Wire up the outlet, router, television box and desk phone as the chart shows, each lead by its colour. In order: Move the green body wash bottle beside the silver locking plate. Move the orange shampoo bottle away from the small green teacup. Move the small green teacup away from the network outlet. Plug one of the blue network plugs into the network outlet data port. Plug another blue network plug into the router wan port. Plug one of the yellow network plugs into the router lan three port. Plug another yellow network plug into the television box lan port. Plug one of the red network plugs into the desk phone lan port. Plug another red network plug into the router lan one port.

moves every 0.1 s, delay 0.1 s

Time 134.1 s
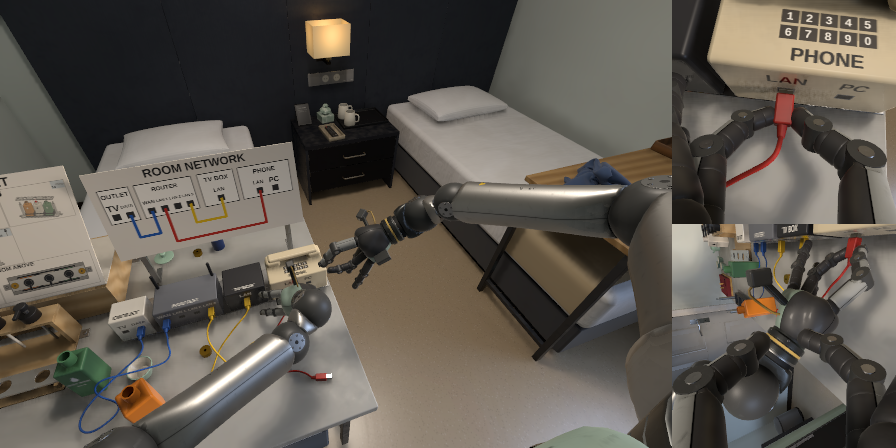C543 R497641364415550480544586526021t500480644i523602629m500519647r477603629e603568323 L473680372472571564593503538008t500513643i523419644m500487645r477413641e433624266

L495497508
L495497509
L495497509t500474485i500502501
L495497509
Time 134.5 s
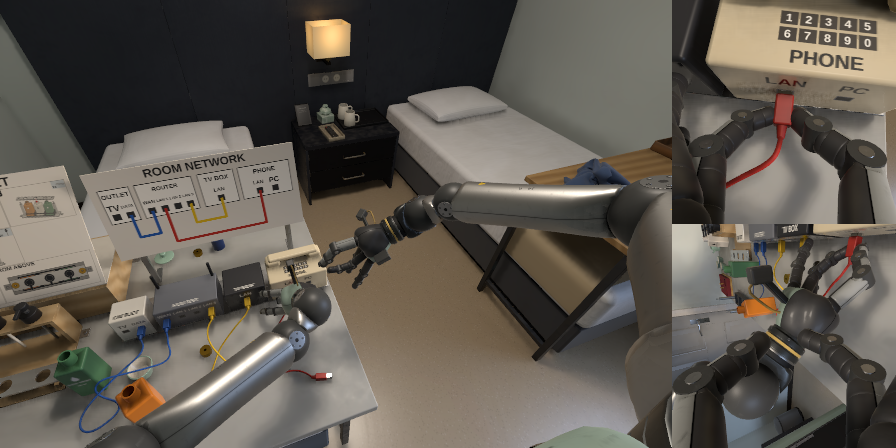C543 R497641364415550480544586526021t500480644i523602629m500519647r477603629e602568323 L473680373471571564593503538008t500513643i523420644m500487645r477413641e434624267

L495497508
L495496507
L495496508
hold
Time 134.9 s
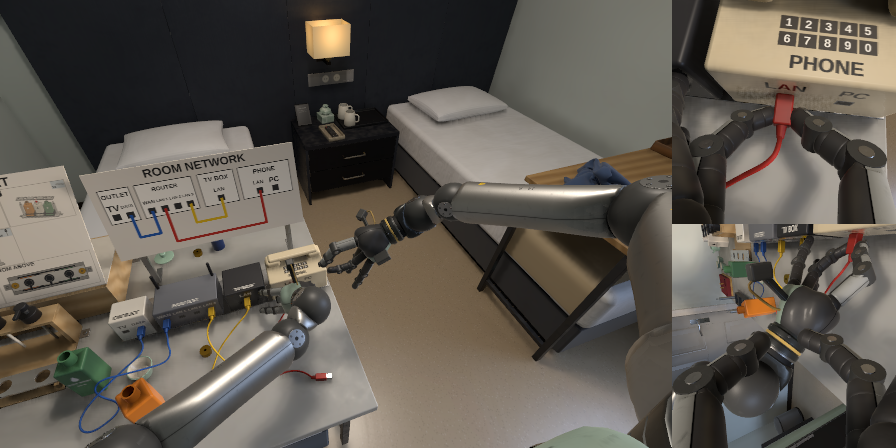C543 R497641364415550480544586526021t500480644i523602629m500519647r477603629e602568323 L472680373471571564592503538008t500512643i523421645m500487645r477413641e434624267

hold
L499498499501500500500
L498497498
L499497497
L499496496
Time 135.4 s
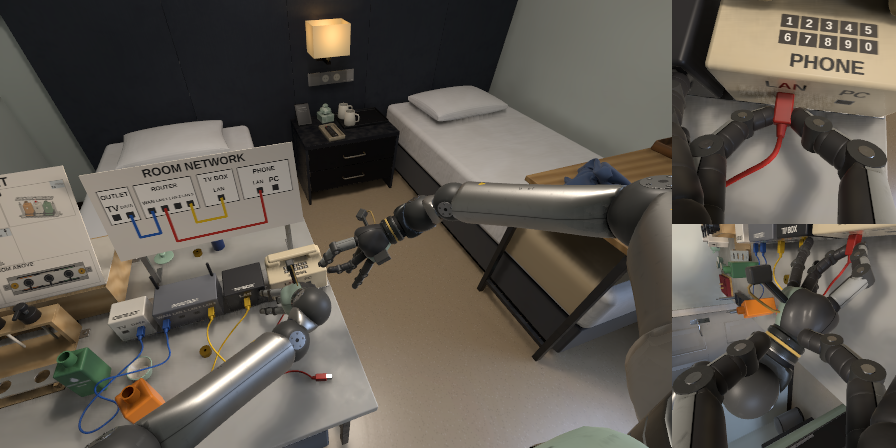C543 R497641364415550480544586526021t500480644i523602629m500519647r477603629e603568322 L473680372471571564592503538008t500513643i523422645m500487645r477413641e434624266

R500498497 L499497496
hold
hold
hold
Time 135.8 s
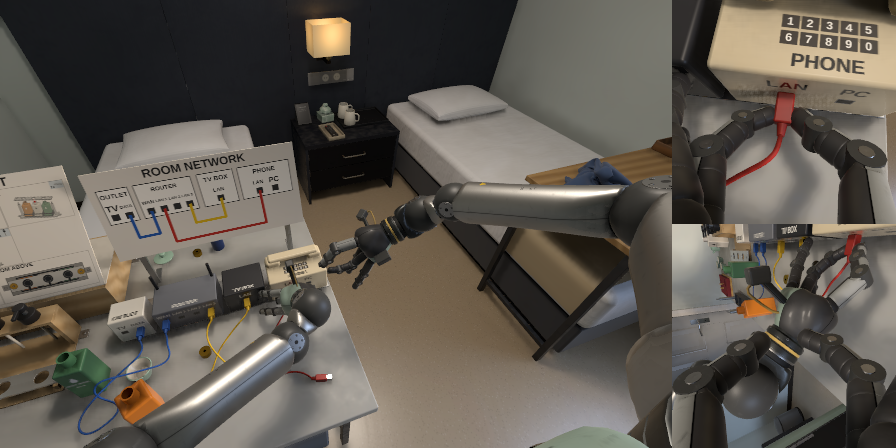C543 R497641363415550480544586526021t500480644i523602629m500519647r477603629e603567322 L472680372471571565593503538008t500513643i523422645m500487646r477413641e433624265

L499499498
hold
hold
hold
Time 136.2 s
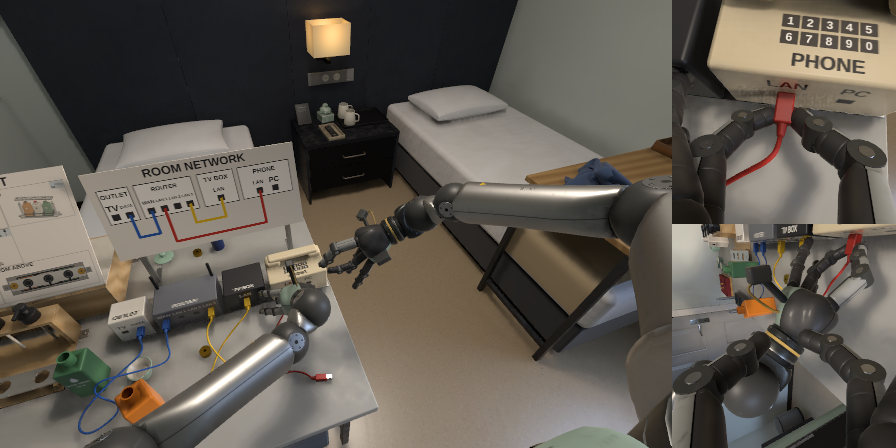C543 R497641364415550480544586526021t500480644i523602629m500519647r477603629e603567322 L472680372471571565593503538008t500513643i523422645m500487646r477413641e433624265

Lt500477488m500534479
Lt500490496m500516493
Lt500501500m500501500
Lm500499500
hold
Lt500500499m500500499
Lt500501499m500499499
Lt500502499m500498499
L500498499m500498500
